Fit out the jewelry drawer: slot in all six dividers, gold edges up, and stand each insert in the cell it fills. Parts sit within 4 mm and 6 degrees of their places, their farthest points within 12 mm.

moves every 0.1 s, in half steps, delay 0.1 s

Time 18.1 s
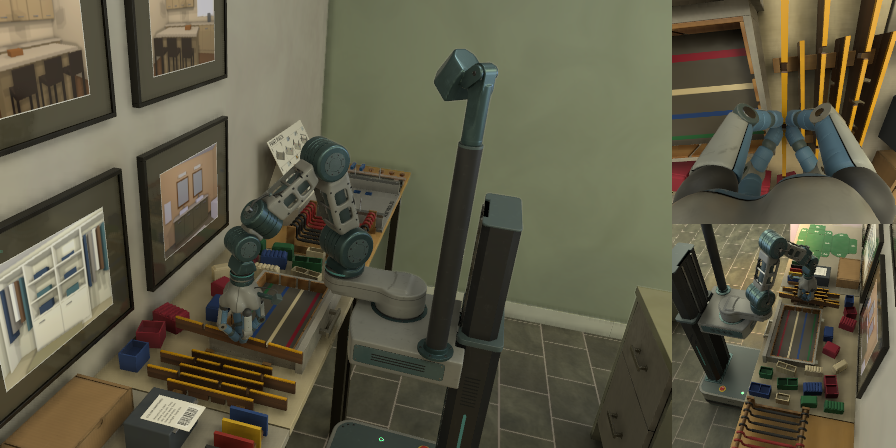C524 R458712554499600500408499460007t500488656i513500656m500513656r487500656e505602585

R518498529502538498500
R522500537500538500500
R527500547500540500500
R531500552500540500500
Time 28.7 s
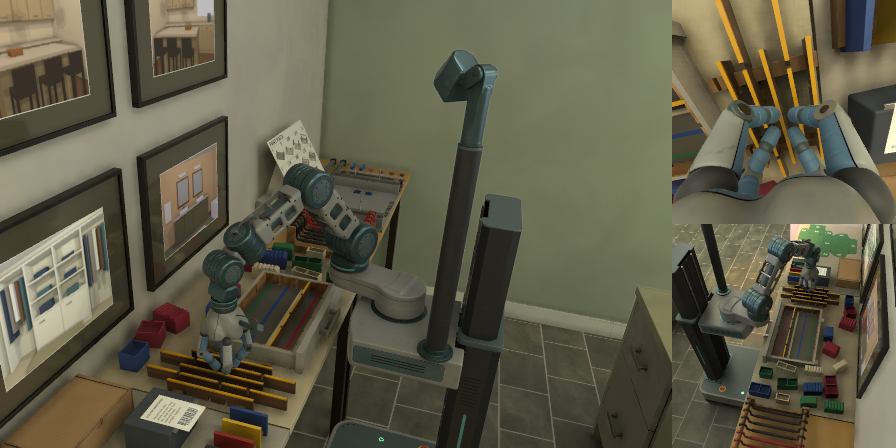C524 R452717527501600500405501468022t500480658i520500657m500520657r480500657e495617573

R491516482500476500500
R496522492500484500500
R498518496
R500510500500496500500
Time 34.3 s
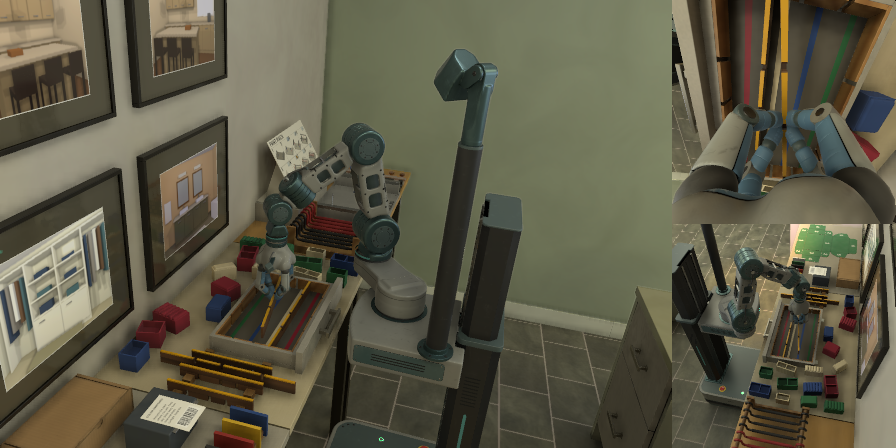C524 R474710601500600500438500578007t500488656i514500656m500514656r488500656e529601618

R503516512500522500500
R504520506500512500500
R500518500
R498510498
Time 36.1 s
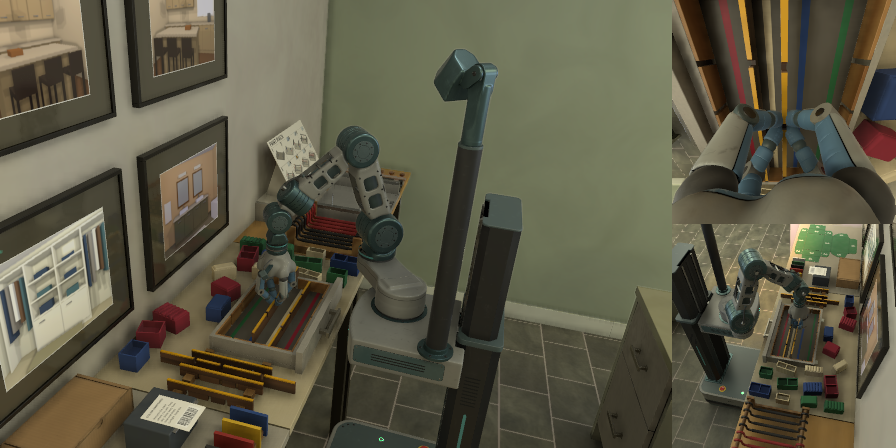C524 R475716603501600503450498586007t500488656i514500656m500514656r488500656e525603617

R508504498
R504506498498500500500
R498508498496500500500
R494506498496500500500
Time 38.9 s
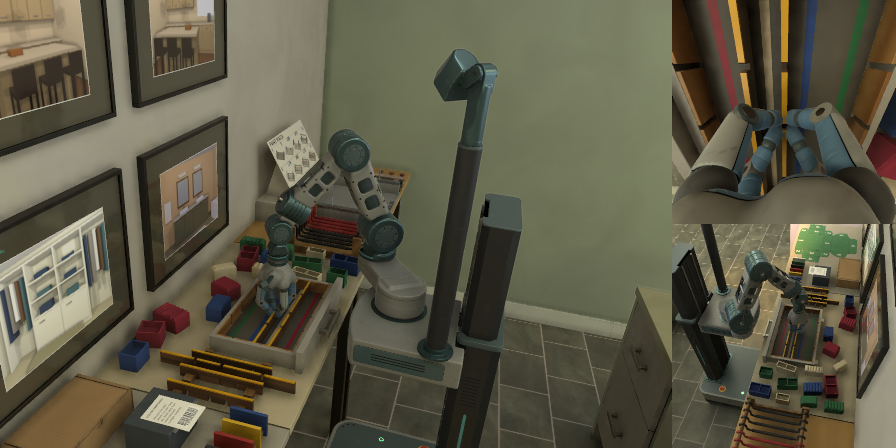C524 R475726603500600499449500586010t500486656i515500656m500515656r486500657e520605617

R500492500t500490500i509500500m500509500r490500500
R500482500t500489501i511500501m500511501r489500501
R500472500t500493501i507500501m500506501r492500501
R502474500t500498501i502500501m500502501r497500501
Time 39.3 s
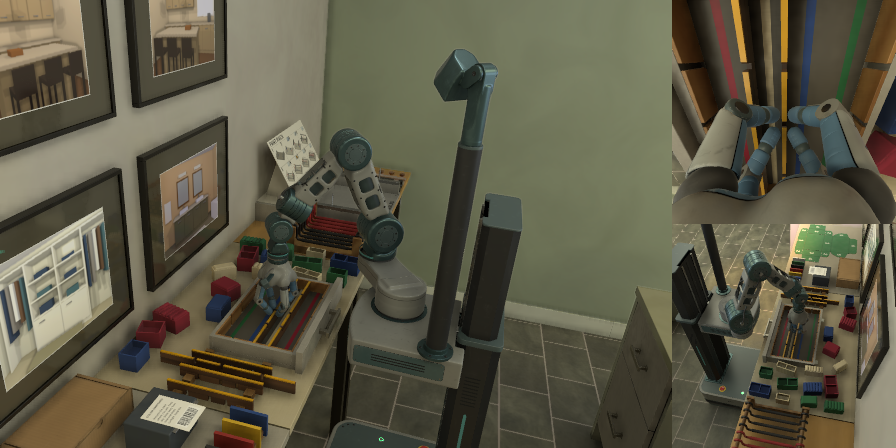C524 R475724603500600499449500586027t500477656i523500656m500523656r478500657e521604617

R500482500
Rr501500500
Rt500501500r501500500
hold
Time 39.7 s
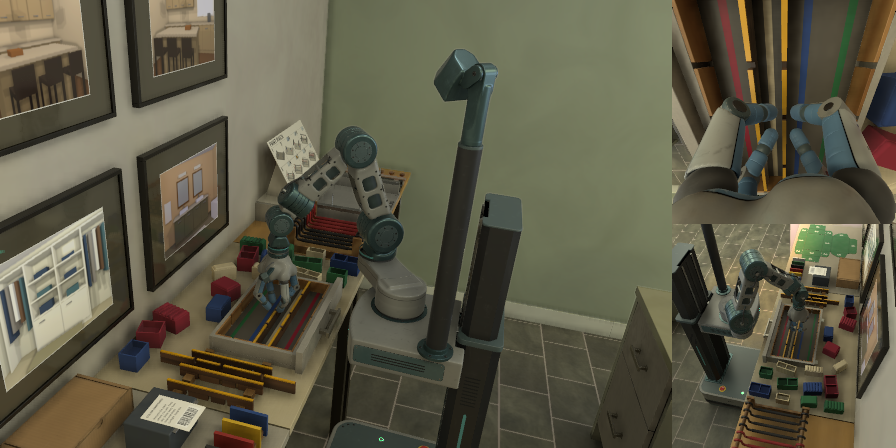C524 R475720603500600499449500586031t500475657i525500657m500525657r475500657e524603618

hold
R500492498500498500500t500502499i497500499m500497499r503500499
R500484498500496500500t500508497i488500495m500488495r512500495
R498486494500488500500t500502499i496500498m500496498r504500498
R495492490500480500500t500508496i488500494m500488494r513500494
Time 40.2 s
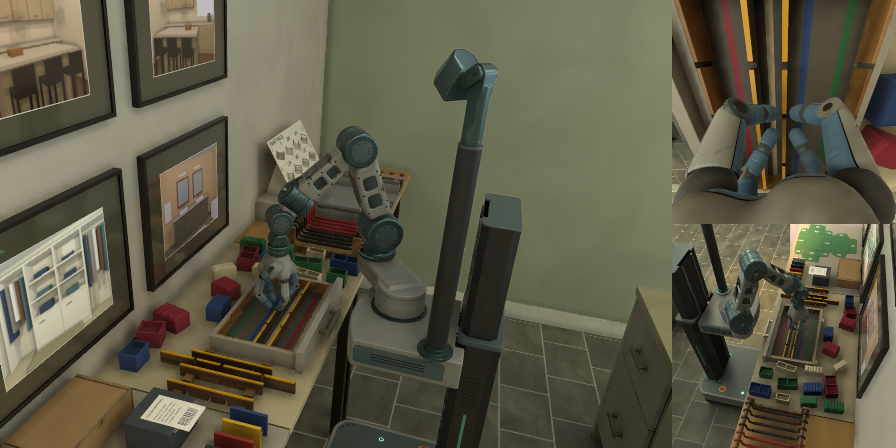C524 R475718603500600499448500586025t500478656i522500656m500522656r478500656e525603618

R491498482500470500500t500498501i502500501m500502501r498500501
R489500475500464500500t500506498i491500497m500491497r509500497
R486500465500462500500t500510495i484500492m500484492r515500492
R482500455500462500500t500498503i505500504m500505504r495500504
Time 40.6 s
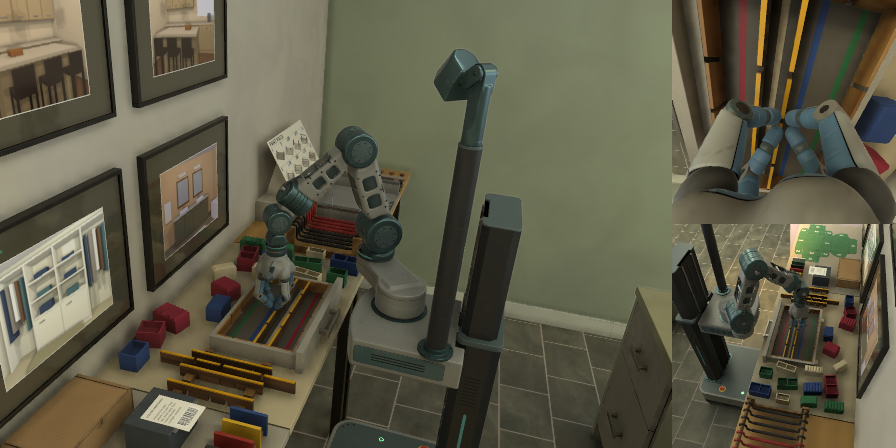C524 R474717599500600499432500574015t500482655i515500654m500516654r485500654e524603617

R475500445500460500500t500499501i501500501m500500501r500500501
R471500435502460500500t500492504i510500505m500509505r490500505
R468500428500462500500t500496502
R466500420500462500500
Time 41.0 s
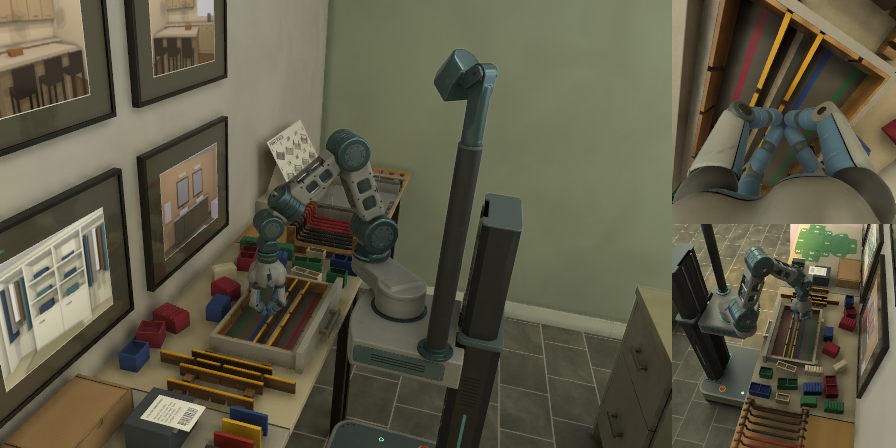C524 R469717588500600500414500551013t500483655i514500654m500514655r486500655e518604611

R461500416500460500500
R461500412500460500500
R461500412500462502500e461526450
R463500414500462502500e465524450
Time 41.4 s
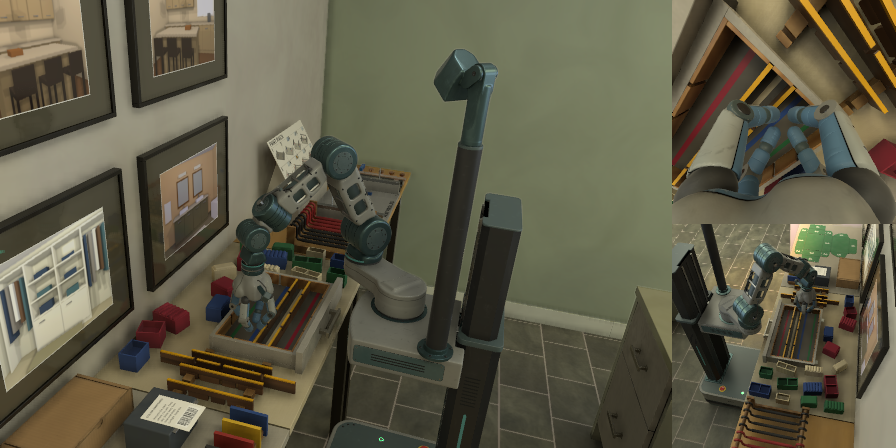C524 R461717571501600500403501525022t500479658i520500657m500520657r480500657e508607601

R466500420498460500500
R466502422498460500500
R468500432500462500500
R475498441500462502500
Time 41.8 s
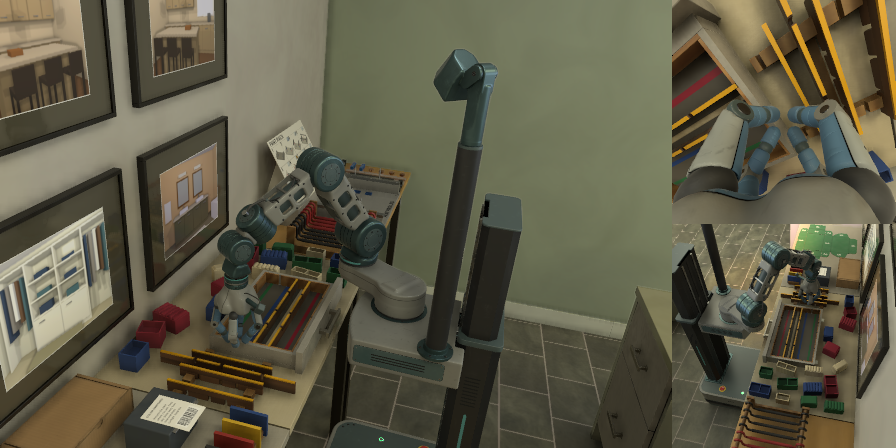C524 R454717553501600500400501496022t500479658i520500657m500520657r480500657e501612590

R477500451500460502500
R482502461498460502500
R486502471498464500500
R491504480500468500500
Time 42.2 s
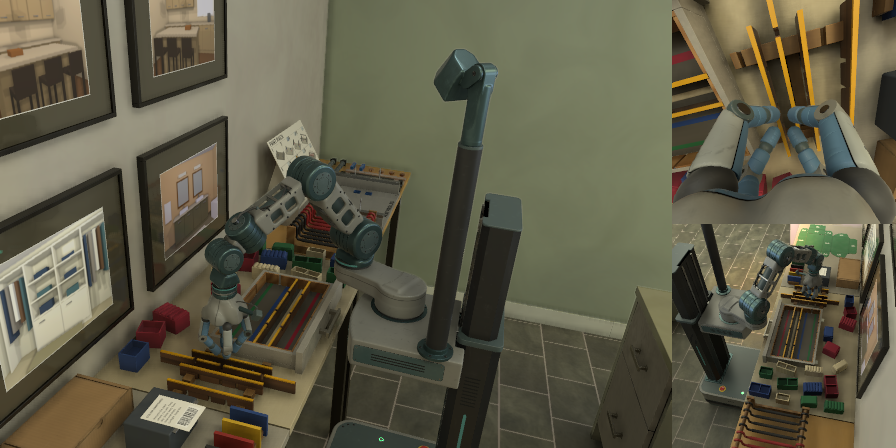C524 R449717543500600500405500468022t500479658i520500657m500520657r480500657e496615583

R495512488500476500500
R498520492500484500500
R498518496500492500500
R500510498
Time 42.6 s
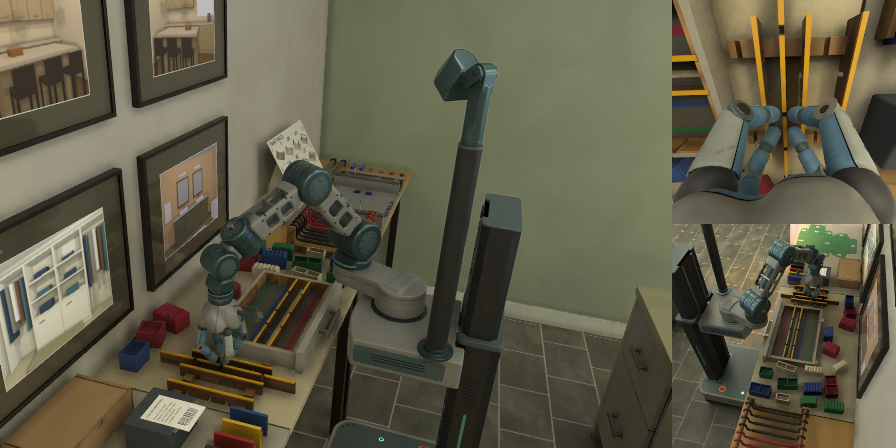C524 R448720539500600500413500451022t500479658i520500657m500520657r480500657e494617580

R500504500
R500502502
hold
hold
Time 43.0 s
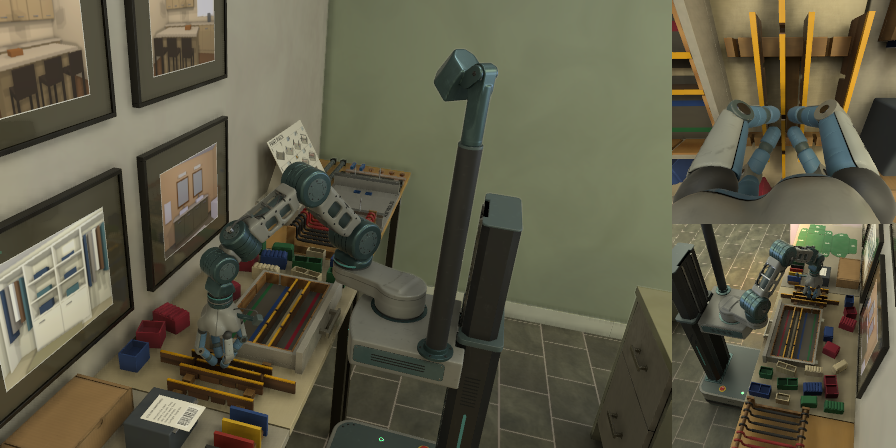C524 R448721539500600500413500450022t500479658i520500657m500520657r480500657e493618579

hold
R500504500
R502510500500498500500
R502520500
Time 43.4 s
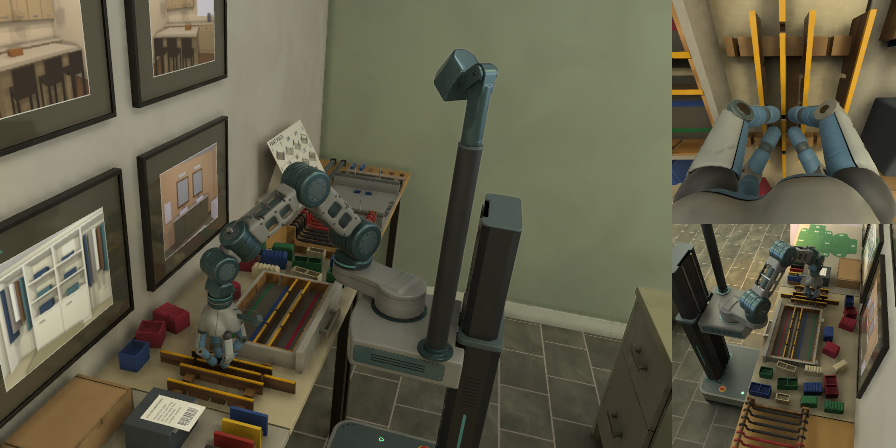C524 R448722539500600500413500450022t500479658i520500657m500520657r480500657e493618579

R500526500
R500524500
R500516500
hold
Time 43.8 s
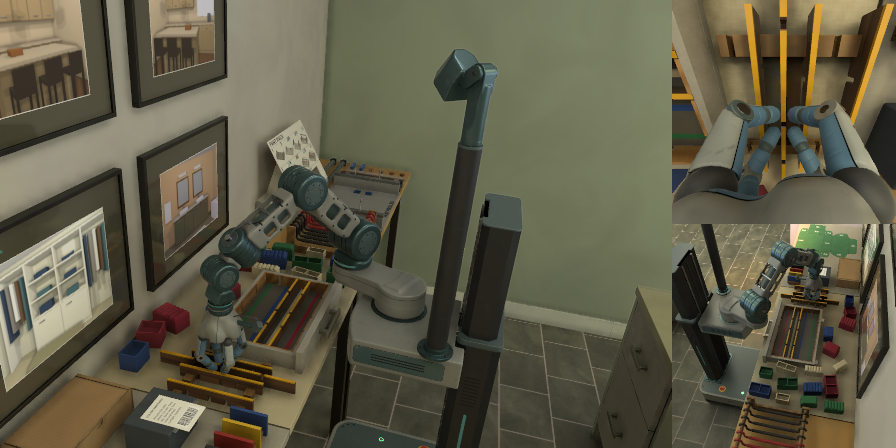C524 R448727539500600500414500449022t500479658i520500657m500520657r480500657e492620578

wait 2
Rt500505500i496500500m500495500r504500500
hold
Rt500505500i496500500m500495500r504500500
Rt500505500i496500500m500495500r504500500
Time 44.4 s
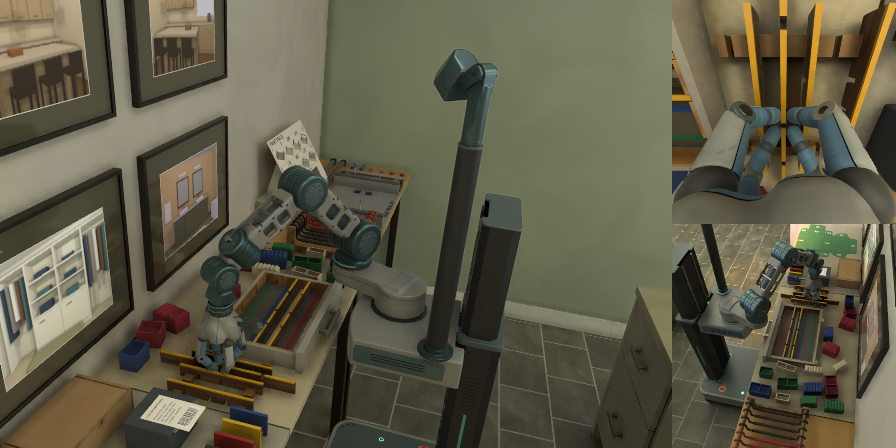C524 R448727539500600500414500449016t500483658i518500657m500517658r482500657e492620578

Rt500501499i496500500m500499499r505500500
Rt500505497i494500497m500492496r506500497
Rt500515491i479500487m500477486r521500487
Rt500524485i467500476m500465475r533500476
Rt500526483i464500472m500462471r536500472
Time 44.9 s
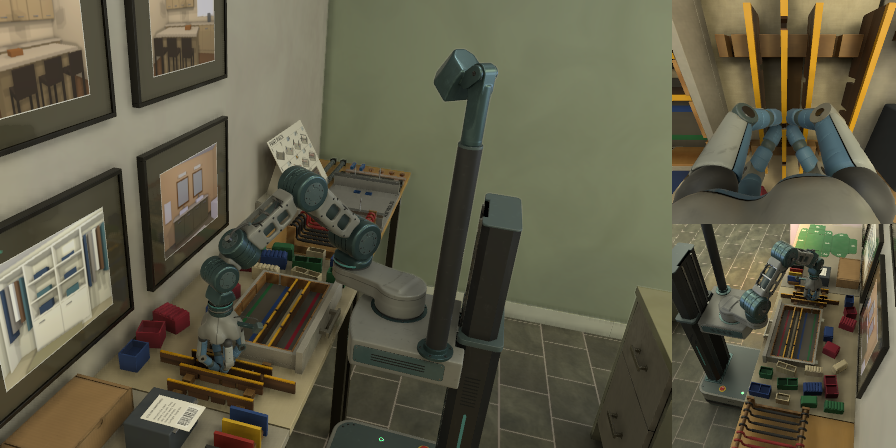C524 R448727539500600500414500449010t500486657i515500657m500514657r486500657e492620578

Rt500524484i465500473
Rr534500474
Ri466500474
hold
R500498500
R500492500
R500480500
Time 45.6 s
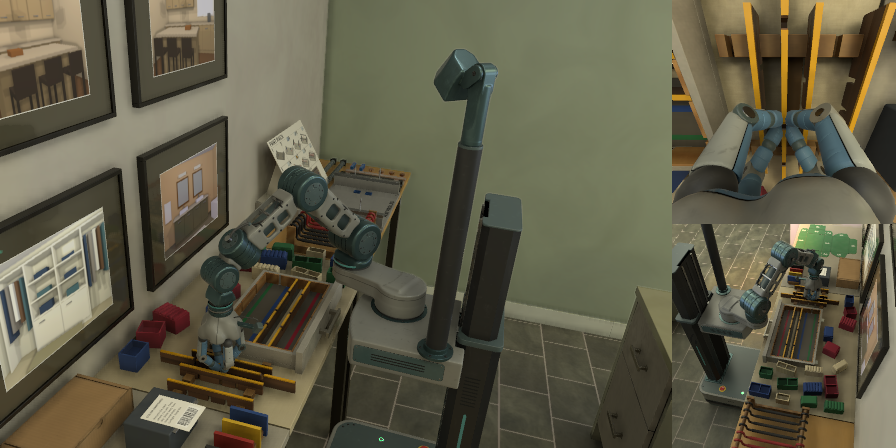C524 R448727539500600500414500449007t500487656i513500656m500513656r487500656e492620578

R500456502500498500500
R500436504500494500500
R502428506500484500500
R503436512500474500500
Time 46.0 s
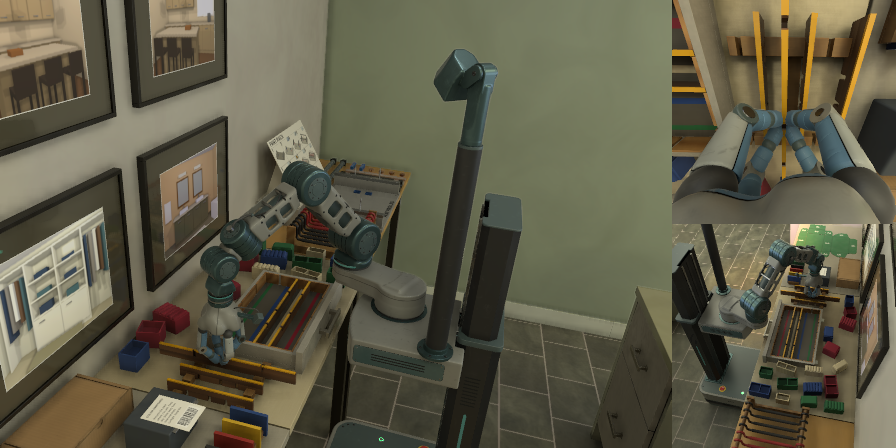C524 R448719540500600500415500448007t500487656i513500656m500513656r487500656e494616580

R503460520500466500500
R506482530500462500500
R510496542500460500500
R511500551502462500500
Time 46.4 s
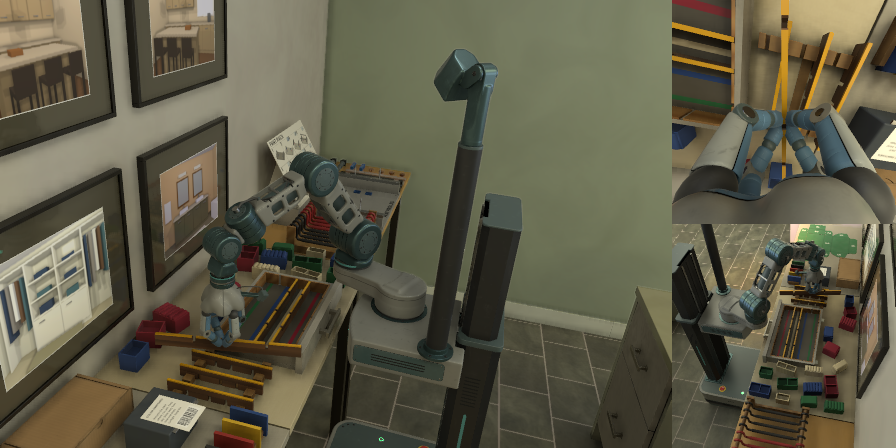C524 R448710543500600500429500430007t500487656i513500656m500513656r487500656e498612585

R513500563502462500500
R514500573500460500500e527490549
R517498585500460498500e531492556
R519498591500462498500
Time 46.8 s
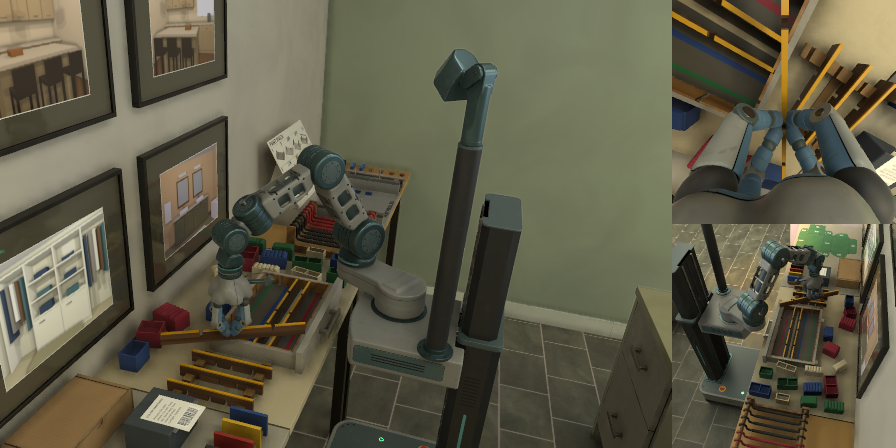C524 R451710556499600500452500412007t500487656i513500656m500513656r487500656e503610594

R519500593500462500500t500523485m500464472r534500473
R519500595500460500500
R519500597502460500500
R519500593502460500500
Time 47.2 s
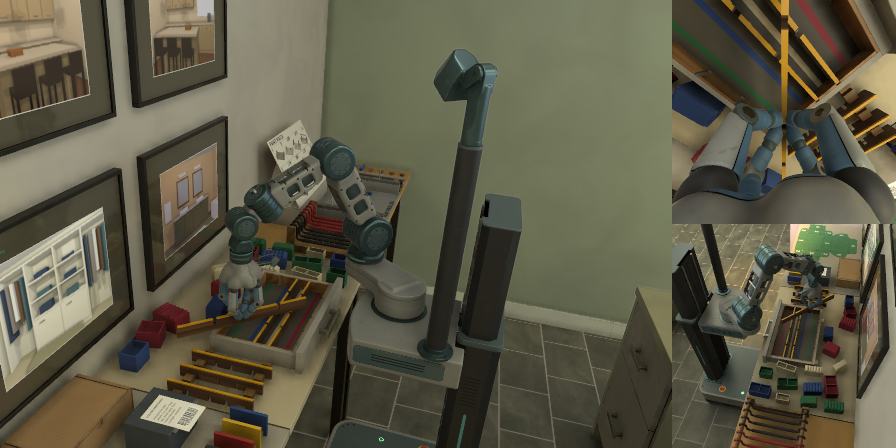C524 R455710576500600499478499402007t500487656i513500656m500513656r487500656e510607605

R517500585502462500500
R516498579500462500500
R514498569500460498500
R511500559502460500500
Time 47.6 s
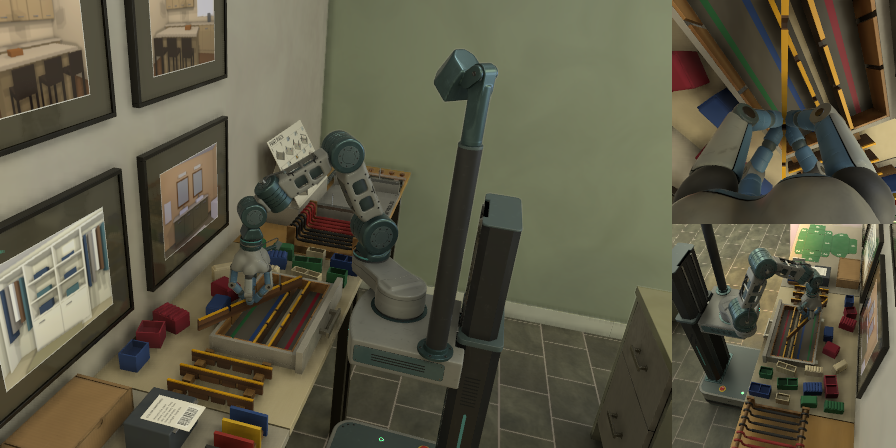C524 R458710594500600500507500400007t500487656i513500656m500513656r487500656e516605614

R508500546502460500500
R508500536502462500500
R505504524500464500500
R503510516500468500500
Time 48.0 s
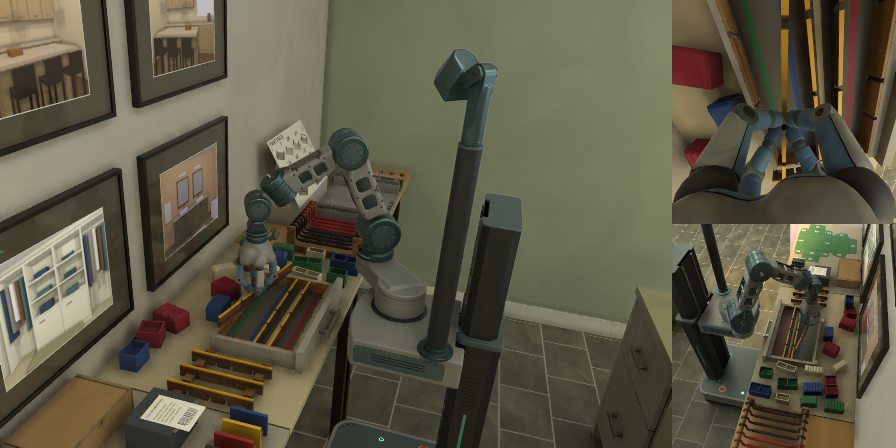C524 R460710605500600500535500406007t500487656i513500656m500513656r487500656e519605618

R500516508500480500500
R500522504500490500500
R500518500
R500510500t500522486i465500473
